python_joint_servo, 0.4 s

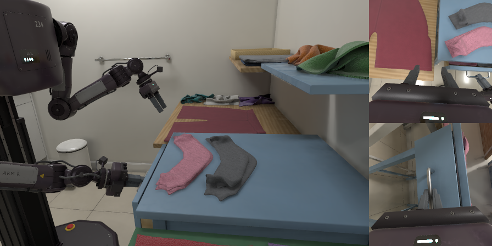R joints 11 30 -80 86 40 -9 -45, 441 -7 53, 83 44 -35, 38 0 92, 10. L joints -10 -8 9 131 13 -90 -26, 453 278 249, 50 -1 -87, -1 -100 0, 56. Torso joints 723. Base. Camera 697 -662 510, -14 93 -33, 99 14 -4
right.servo_j([0.194, 0.528, -1.404, 1.504, 0.697, -0.159, -0.788])
right.gripper.move(0.010)
left.servo_j([-0.174, -0.147, 0.165, 2.291, 0.224, -1.578, -0.452])
left.gripper.move(0.056)
torso.move(0.723)
base.move(0.000, 0.000, 0.000)

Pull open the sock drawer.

right.servo_j([0.111, 0.555, -1.438, 1.569, 0.786, -0.135, -0.849])
right.gripper.move(0.000)
